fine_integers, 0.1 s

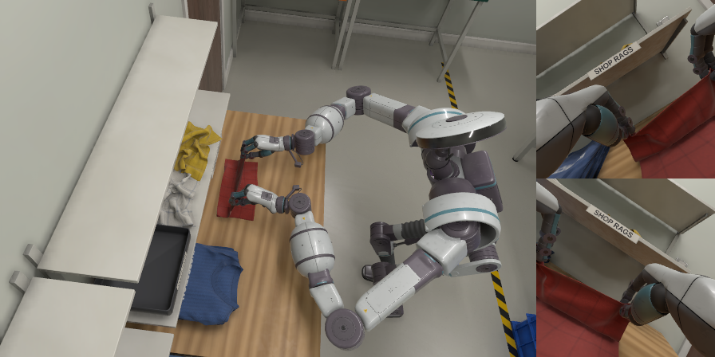R 827 -167 879, 69 6 -73, 72 7 69, 0, tips 23 57 152, 31 73 154, 5 65 154. L 827 65 878, 68 -6 -73, -73 6 -68, 0, tips 17 -59 151, 35 -60 154, 6 -73 153. Base. Camera 713 890 2194, 1 -59 -81, -99 -10 7
82654,-16651,87855,17055,18646,7367,0,2288,5679,15166,3056,7291,15351,474,6463,15439,82698,6481,87790,-17185,18681,-7390,0,1735,-5916,15064,3467,-5954,15404,615,-7342,15305,0,0,0

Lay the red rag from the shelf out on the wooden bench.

81026,-16548,86741,17155,18728,7348,0,2411,7610,14305,2979,6117,14941,600,5616,15018,81013,6448,86582,-17233,18718,-7351,0,2409,-7665,14323,2898,-4546,14758,647,-6942,15173,-6,-2,-1
